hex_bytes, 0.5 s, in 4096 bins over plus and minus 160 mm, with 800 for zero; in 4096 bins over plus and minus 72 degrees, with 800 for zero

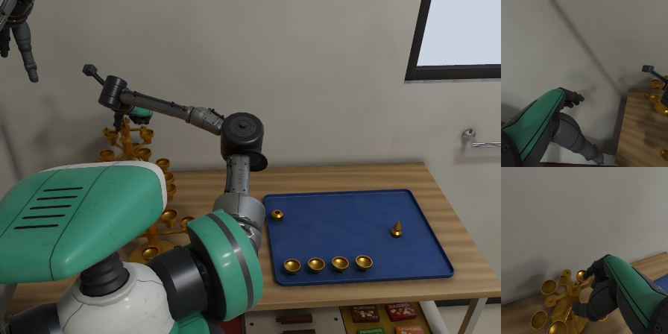R -337 689 1170, -36 89 27, 59 -1 80, 31, tips 15 15 124, 15 79 126, 6 44 74, -10 40 66, -21 39 60. L -441 381 861, -9 99 8, 75 12 -65, 96, tips 15 12 123, 21 -106 124, 4 -106 125, -13 -107 122, -28 -104 102. Base. Camera 967, 1 58 81, 100 -1 0

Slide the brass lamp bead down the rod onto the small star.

3C29966A18357FA794ADF800800800800800800800800800800800800800800800800800800800800800000800800800800800800800800800800800800800800800800800800
